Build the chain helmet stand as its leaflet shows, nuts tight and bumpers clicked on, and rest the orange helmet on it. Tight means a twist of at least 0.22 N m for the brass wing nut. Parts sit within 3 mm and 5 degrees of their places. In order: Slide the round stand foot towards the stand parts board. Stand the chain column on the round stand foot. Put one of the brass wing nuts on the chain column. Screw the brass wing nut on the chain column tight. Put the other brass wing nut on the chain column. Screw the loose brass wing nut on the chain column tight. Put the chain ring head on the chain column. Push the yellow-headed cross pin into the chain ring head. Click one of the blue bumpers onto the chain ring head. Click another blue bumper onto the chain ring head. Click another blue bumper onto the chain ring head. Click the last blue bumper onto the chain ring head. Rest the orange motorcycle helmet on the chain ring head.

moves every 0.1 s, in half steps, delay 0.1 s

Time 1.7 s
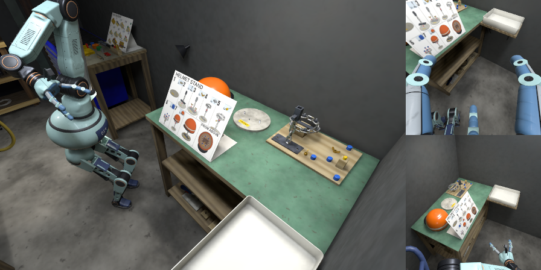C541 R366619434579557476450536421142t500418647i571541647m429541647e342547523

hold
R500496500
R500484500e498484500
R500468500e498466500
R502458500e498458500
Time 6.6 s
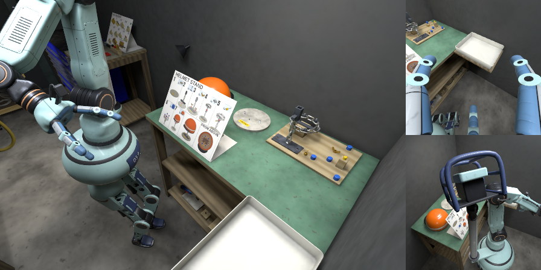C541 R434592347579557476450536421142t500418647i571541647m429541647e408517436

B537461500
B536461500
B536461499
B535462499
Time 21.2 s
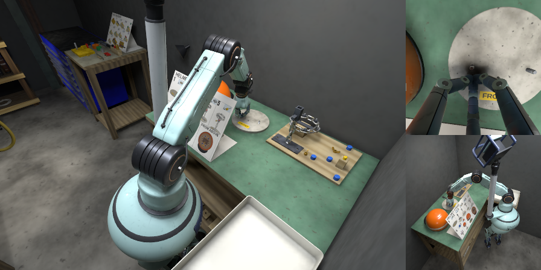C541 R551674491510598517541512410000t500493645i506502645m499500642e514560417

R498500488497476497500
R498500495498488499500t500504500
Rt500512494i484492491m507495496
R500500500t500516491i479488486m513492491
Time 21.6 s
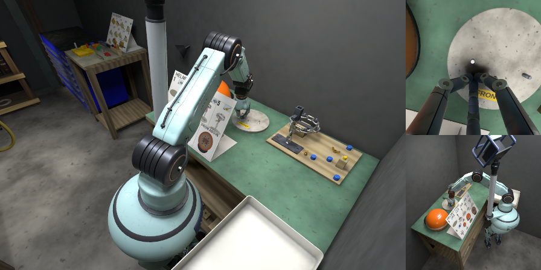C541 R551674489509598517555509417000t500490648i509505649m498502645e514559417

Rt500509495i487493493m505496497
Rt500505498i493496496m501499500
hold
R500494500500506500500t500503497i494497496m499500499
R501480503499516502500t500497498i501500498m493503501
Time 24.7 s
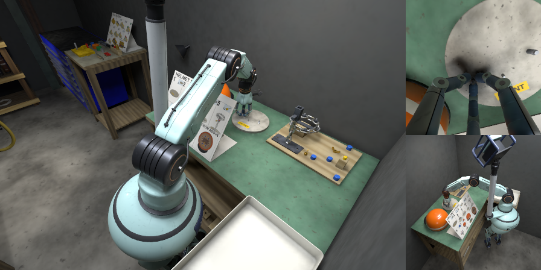C541 R555674497506599509475510404008t500487646i509505647m489507647e516572423

Rt500504500i497498500m505497500
Rt500505500i500500499m500500499
Rt500509495i487493492m513493492
Rt500519487i474485479m525485480
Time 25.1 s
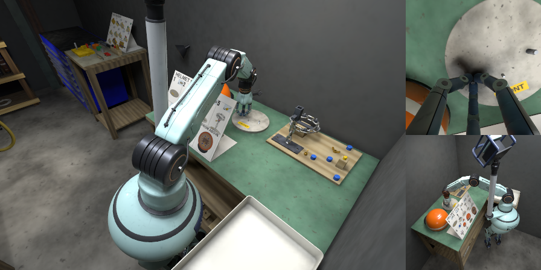C541 R555674497506599509475510404005t500491647i508505647m490506647e516572423

Rt500526480i465480467m534480468
Ri467482468m534480469
Rt500525482i467483470m533481470
hold
Rm532480470
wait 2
R495498491
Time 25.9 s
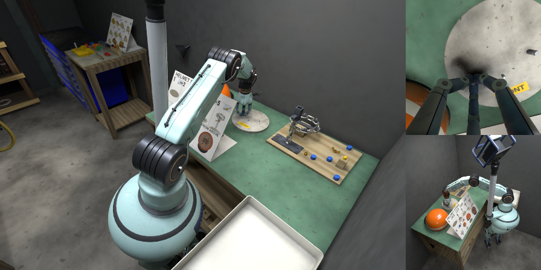C541 R555675497506599509475510404000t500492645i506502646m492506646e516572423

R492498482500498500500
R491498475500496500500i467486471m532481471
R489498469500492500500
R487498464497490501500t500529480i468486471
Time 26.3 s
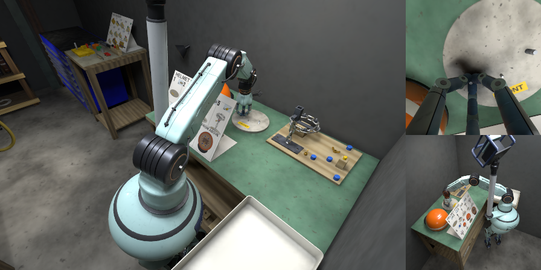C541 R555675496506599510477511403002t500488647i506499645m492501645e516568421

R487496462497488501500
R489496463497486501500
R491498464497486501500
R494498463497486501500
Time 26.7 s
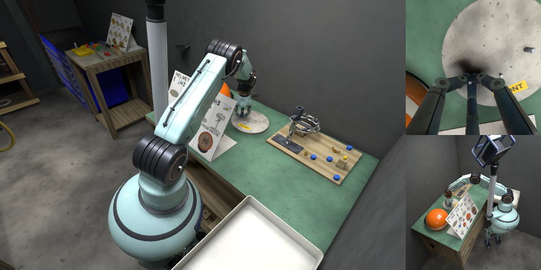C541 R553675491505599510486511402002t500487647i506497645m492501645e516564419

R495496461497486501500
R496496462497486501500
R498496462497486501500
R500496468497488501500
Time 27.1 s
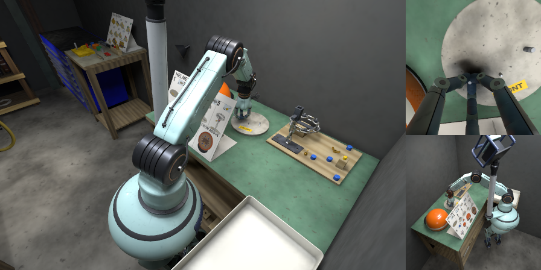C541 R552675486504599511497511401002t500487647i506497645m492501645e516561417

R501498472497492501500
R501496477
hold
hold
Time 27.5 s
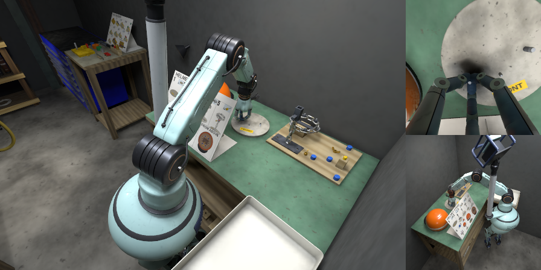C541 R552675484503599510502510401002t500487647i506497645m492501645e517560416

hold
R503496488500500500500
hold
hold
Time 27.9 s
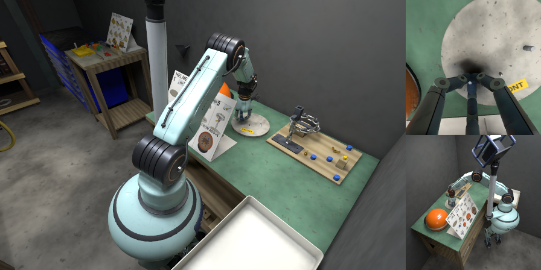C541 R552675483503599511502511401002t500487647i506497645m492501645e517560415

R503496493t500524486i475490479m525488480
R502496494t500508496i491496494m510495494
R503496499t500499500i501500500m499500500
R503496503t500497500i502501500m498501500
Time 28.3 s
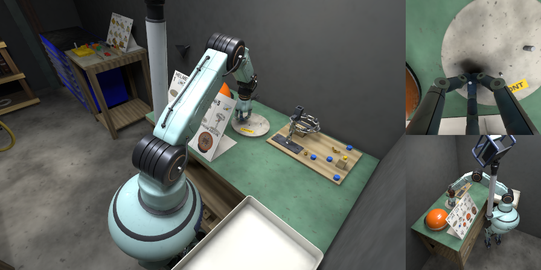C541 R552675483503599510502510401005t500486647i507498645m491502646e517560416

R503496508t500495500i504502500m497502500
R502496510t500489499i513511500m491507499
R501492507500498500500t500494500i511511501m491508499
R503488503500494500500m491508500
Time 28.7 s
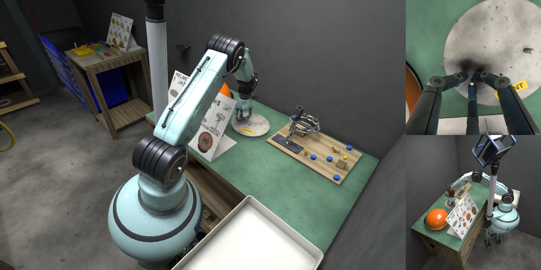C541 R552673485503599510503510401023t500477647i516506645m483508645e517561416

R507484499499488497500t500501500i503505501m497503501
R512482496499480497500m500500501
R518482492499468497500m502499501
R522484489498458495500m502499500
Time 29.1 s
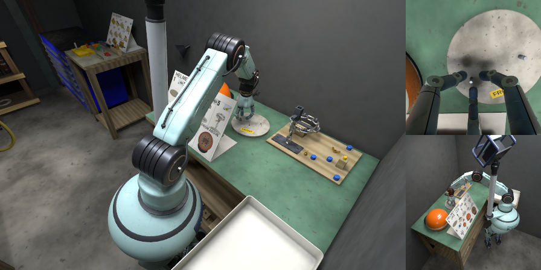C541 R554670484503599510519509402029t500478647i519510646m480511647e517559415

R528490485498450495500
R532496485496444494500
R533498483496440494500
R533498483497438492500
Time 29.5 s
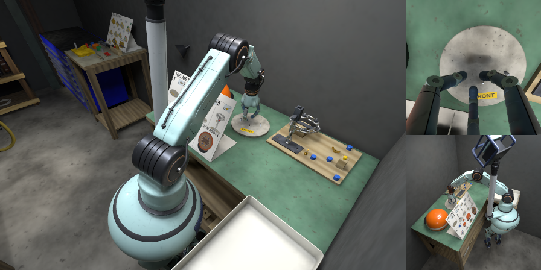C541 R561668481504599509557505418028t500478647i519510646m481511647e520560413

R534498481497440492500
R534498481496440494500
R534500481496438494500
R531500483496440494500
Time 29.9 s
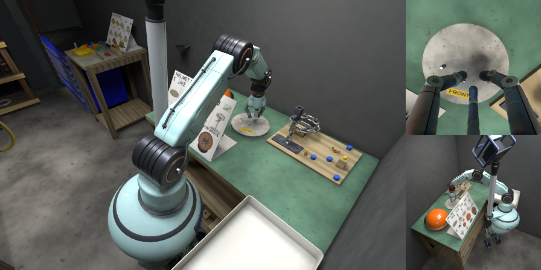C541 R569668477505599509588500453028t500478647i519510646m481511647e523560411

R527500483498448495500
R524500484498452495500
R521500487497460497500
R517502490497470497500
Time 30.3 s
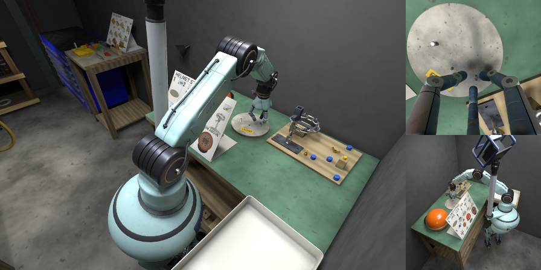C541 R574668474506599509599495488028t500478647i519510646m481511647e525561409

R511504494499482497500
R505502498498490499500
R501500498500496500500
hold
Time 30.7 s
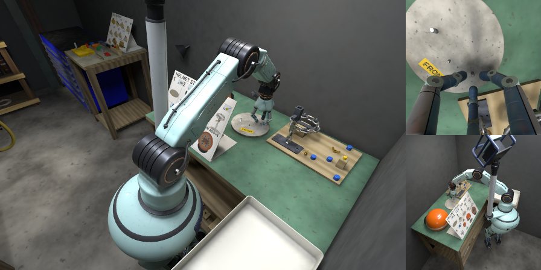C541 R576668473506599509600494497028t500478647i519510646m481511647e526562409

R500500500500500500500
hold
hold
R500512500t500501500
R500524500t500505498i495497498m506497498
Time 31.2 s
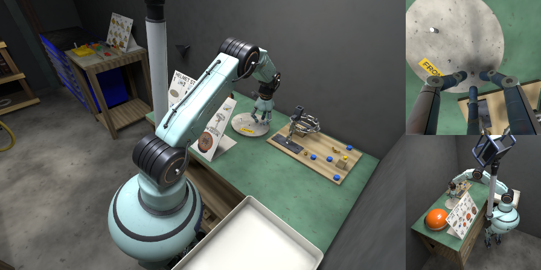C541 R576669473506599509600494497028t500478647i519510646m481511647e526562409

R502530501t500501500i500501500m501500500
R502526501t500505498i494497497m506496497
R500514500t500498501i502501501m499501501
Rt500503499i496498499m504497498
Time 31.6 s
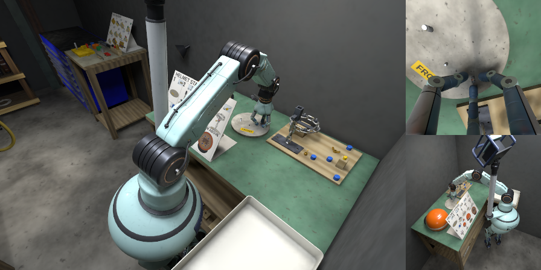C541 R576674473506599509600494497019t500482645i515509645m485509645e527565410

Rt500506498i493496497m508495497
Rt500499501i502501501m498501501
Rt500501502i500500503m500500503
Rt500501502m499501503
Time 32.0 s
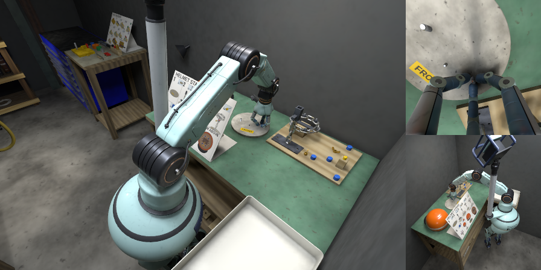C541 R576674473506599509600494497015t500483645i513508644m487507645e527565410

Rt500504500i498499501m503499501
Rt500505500i495497500m505497500
Rt500505500i495497500m505497500
Rt500505500i495497500m505497500
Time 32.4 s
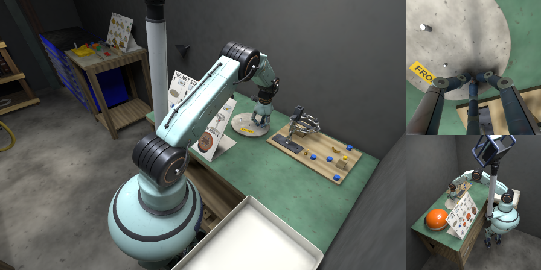C541 R576674473506599509600494497009t500488647i512507647m490506647e527565410

Rt500505500i495497500m505497500
Rt500501500i498499499m502499499
Rt500511494i485491490m515491490
Rt500521486i473484478m527484477
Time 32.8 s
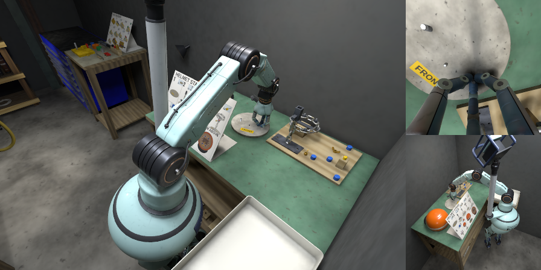C541 R576674473506599509600494497005t500490648i509505648m491505648e527565410

Rt500528479i466480468m534480467
Rt500527480
Rt500526481i468480469m533481469
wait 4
R502496501
hold
hold
R508496501500498500500
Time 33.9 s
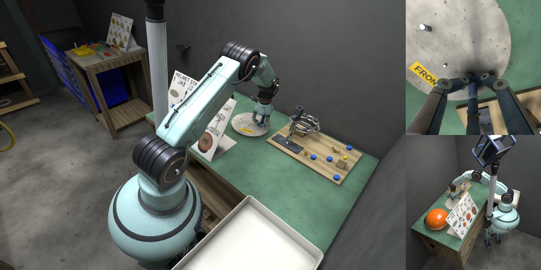C541 R576675473506599509600494497001t500492646i507505646m493503646e527565410

R516498502500496500500m534482469
R523498503501496498500
R527496503501496498500i470483472m534485470
R533498503501496498500i469484470m534484469
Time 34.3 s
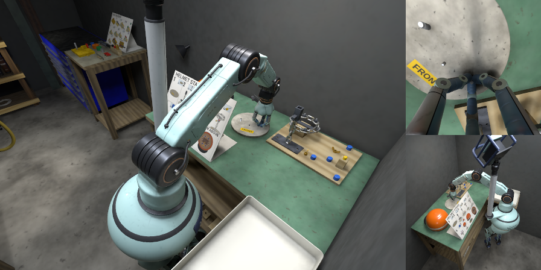C541 R577675473505600508600495500001t500487647i506501645m493501646e528567411

R535498504
R532498502
hold
Rt500533478i470486471
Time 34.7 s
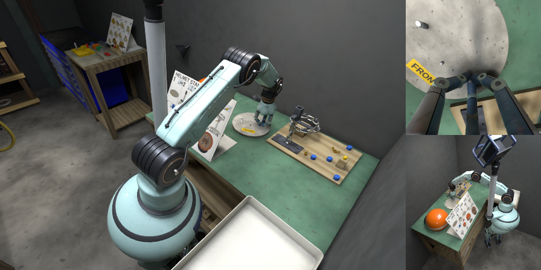C541 R580674474504600508600496501001t500485648i505499645m494500645e530569411

R520498499502500496500
hold
hold
R513498499t500526485i476489480m525488479
R512498498t500509496i491496494m509495494
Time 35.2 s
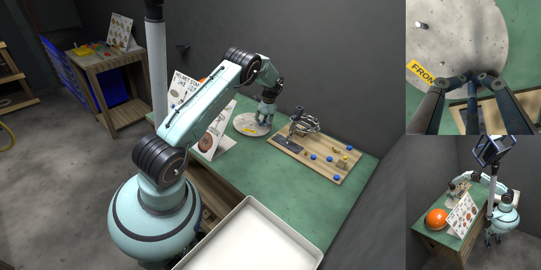C541 R580674474505600508600495502001t500486647i506500645m494501645e530569411

R507498499t500499500i501500500m499500500
R503498499t500497500i502502500m498502500
R498498499t500496500i504503500m496503500
R494498500t500486498i517512500m483512500
